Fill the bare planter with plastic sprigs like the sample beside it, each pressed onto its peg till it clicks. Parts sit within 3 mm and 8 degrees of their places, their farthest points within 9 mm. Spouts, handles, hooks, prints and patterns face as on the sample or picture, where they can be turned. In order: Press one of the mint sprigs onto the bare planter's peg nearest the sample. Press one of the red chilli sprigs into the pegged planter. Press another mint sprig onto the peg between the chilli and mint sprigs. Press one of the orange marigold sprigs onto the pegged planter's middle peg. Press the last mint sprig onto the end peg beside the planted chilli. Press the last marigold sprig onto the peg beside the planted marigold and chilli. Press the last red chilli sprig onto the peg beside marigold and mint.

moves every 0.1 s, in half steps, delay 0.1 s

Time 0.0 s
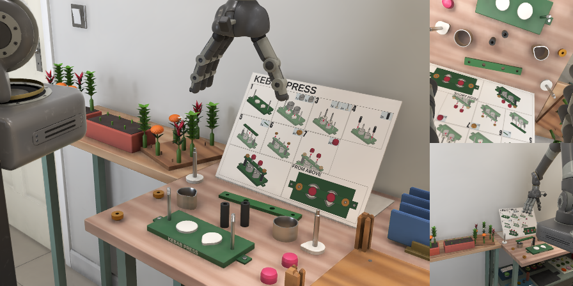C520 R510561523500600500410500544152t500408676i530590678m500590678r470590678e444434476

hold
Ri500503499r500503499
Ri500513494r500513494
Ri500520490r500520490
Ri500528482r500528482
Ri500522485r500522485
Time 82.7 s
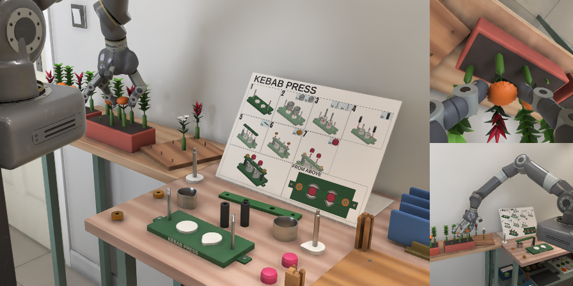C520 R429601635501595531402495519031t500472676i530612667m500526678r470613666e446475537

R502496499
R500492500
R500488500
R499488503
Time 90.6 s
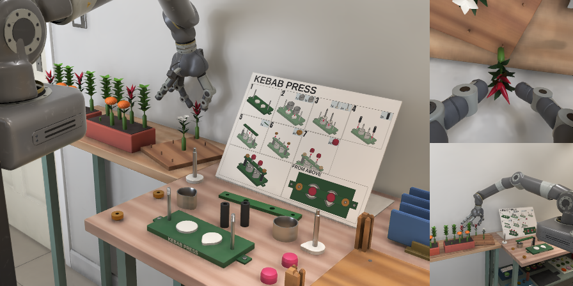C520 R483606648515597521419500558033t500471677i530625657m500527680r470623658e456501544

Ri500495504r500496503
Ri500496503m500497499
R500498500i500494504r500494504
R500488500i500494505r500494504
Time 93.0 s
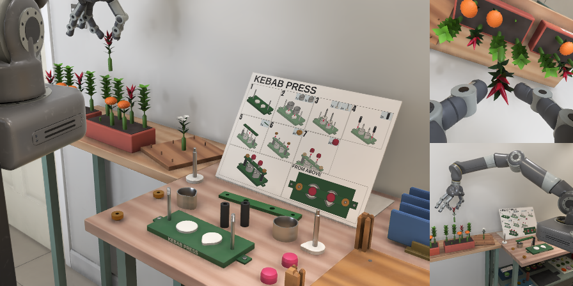C520 R414555655510597524408500538032t500471676i530613666m500526678r470613666e424473542

R471576503e500530516
R489586502501498502500
R496586500
R500580500
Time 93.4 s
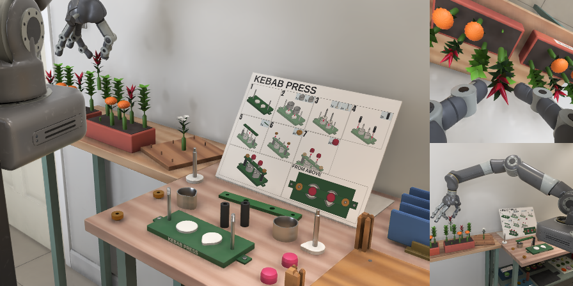C520 R407572656510597523407500536032t500471676i530613666m500526678r470613666e423480547

R499572498
R501552497
R502530499
R502512499
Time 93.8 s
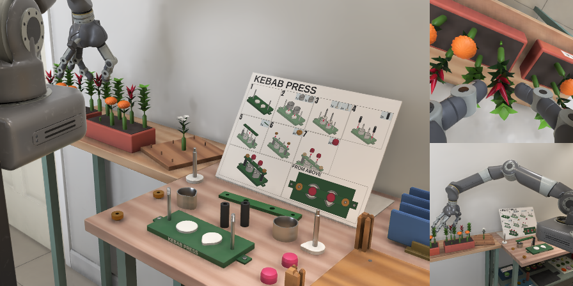C520 R406588656509597524407500536033t500470676i530613666m500527678r470613666e423487549

R500504500
R500500500
hold
hold
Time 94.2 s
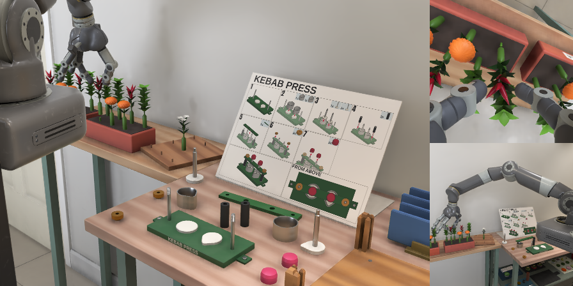C520 R406589656509597524407500536034t500470676i530613666m500527678r470613666e423488550

R501500497
R500504496
R497506495
R498504497
R499506498
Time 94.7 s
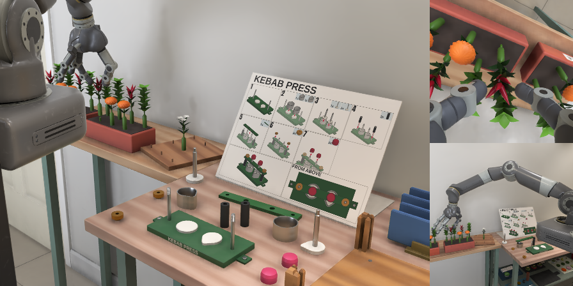C520 R406590655509597524407500536034t500470676i530613666m500527678r470613666e424487549

R501510497
R501512497
R500512500
R500508500
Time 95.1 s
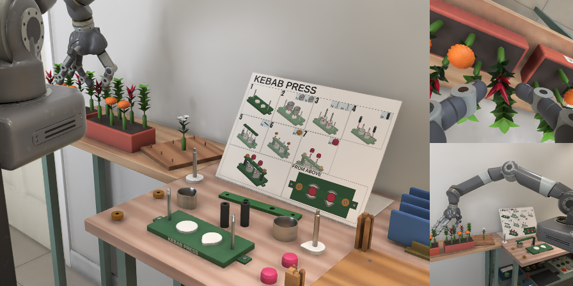C520 R406592655509597524407500536034t500470676i530613666m500527678r470613666e424488550

hold
hold
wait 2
R500504500t500506499m500490498
R500510500t500510497i500496503m500484495r500496503
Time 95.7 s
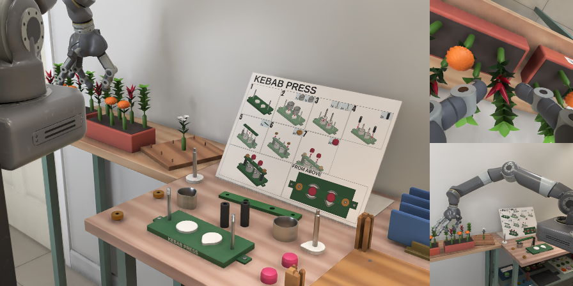C520 R406593655509597524407500536034t500470676i530613666m500527678r470613666e424488550

R500514500t500512497i500493505m500481494r500492505
R500514500t500512496i500492505r500492505
R499516498i500492505r500492505
R499520498i500492505r500492505
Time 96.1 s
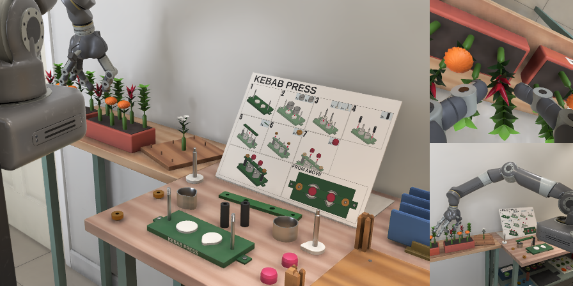C520 R406595655509597524407500536032t500471675i530608669m500526678r470607670e424489550

Rt500511497i500492504m500481494r500492504
R501518497i500493504
hold
Ri500496502r500497501
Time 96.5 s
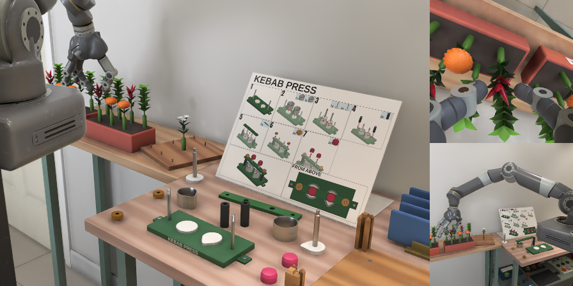C520 R406595655509596525407500536032t500471675i530599675m500526678r470598675e424489550

R500516500
R499508498
R499502498
R500496500
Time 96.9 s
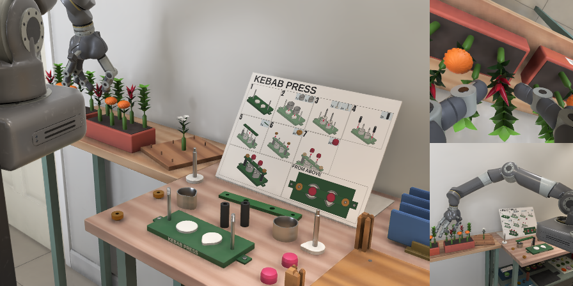C520 R406595655509597524407500535032t500470675i530595676m500526678r470595676e424489550

R500492500
R500492500
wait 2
R500496500t500507498m500491497
R500498500t500500499m500499500
R500500500t500498500m500502500
R500498500t500497500m500503500
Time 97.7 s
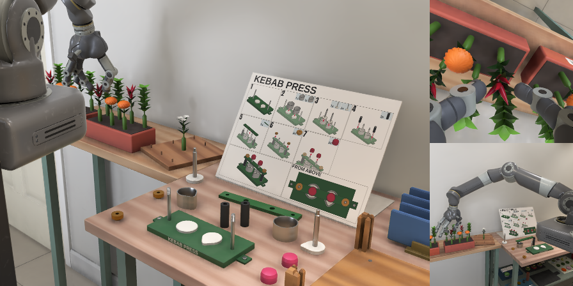C520 R406595655509597524407500536034t500469676i530595676m500526678r470595676e424489550

R499490498t500497500m500504500
R501478497t500493500i500509496m500509500r500508496
R501468497t500493500i500517491r500519490
R505462493499502498500t500497500i500521487m500504500r500520489
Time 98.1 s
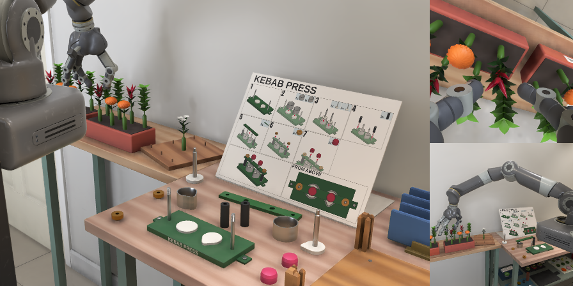C520 R406591655509597524407500536045t500464676i530599675m500532678r470598674e424487550

R515460478499508498500t500491500i500518487m500509500r500519488
R526456462500512500500t500484500i500512491m500516500r500513490e524446470
R536454447500516500500t500476500i500509492m500524500e531438461
R541456439500518500500i500506495r500505495
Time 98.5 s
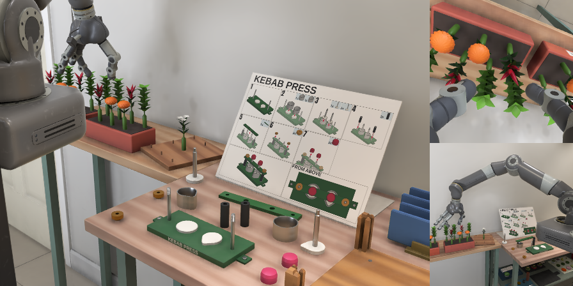C520 R410582649511596524409500542068t500453676i530620661m500544679r470621661e426479545

R542460437500518500500m500512499
R541460435498520501500r500502498
R544462436497520499500
R546462436497520499500t500499500m500501500
